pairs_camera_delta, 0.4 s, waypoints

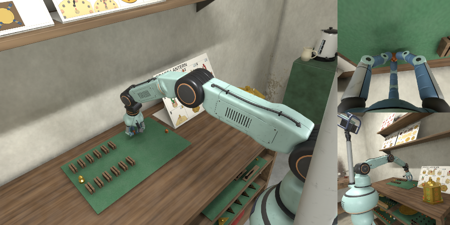R -174 94 1173, -8 65 75, -100 -8 -3, 11, tips 0 -13 146, 12 7 146, -13 7 146. Base. Camera 1587, -5 -82 -57

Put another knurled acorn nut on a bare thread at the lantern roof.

position x=+132 y=-66 z=+2 rotation rx=-1.5 ry=-9.4 rz=-7.1 grip=-11 thumb thumb_x=+0 thumb_y=+11 thumb_z=-6 index index_x=-15 index_y=-9 index_z=-9 middle middle_x=+16 middle_y=-9 middle_z=-9 | base forward=+0 left=+0 turn_left=+0.0
